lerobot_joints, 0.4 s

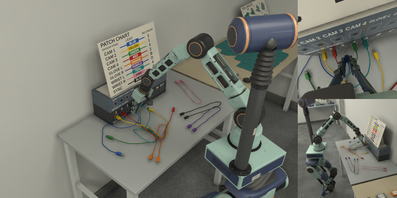R joints -21 42 3 96 -15 19 21, 620 230 71, 38 10 -92, 25 -97 0, 14. Torso joints 330. Base. Camera -663 936 1149, 70 -44 -57, -53 -85 0
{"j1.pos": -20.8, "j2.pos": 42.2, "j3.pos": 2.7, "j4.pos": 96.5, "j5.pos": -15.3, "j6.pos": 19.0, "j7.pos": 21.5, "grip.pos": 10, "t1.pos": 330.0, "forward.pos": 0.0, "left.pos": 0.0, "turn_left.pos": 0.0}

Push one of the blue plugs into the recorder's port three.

{"j1.pos": -19.7, "j2.pos": 45.4, "j3.pos": 3.7, "j4.pos": 92.9, "j5.pos": -15.5, "j6.pos": 19.0, "j7.pos": 19.7, "grip.pos": 0, "t1.pos": 330.1, "forward.pos": 0.0, "left.pos": 0.0, "turn_left.pos": 0.0}
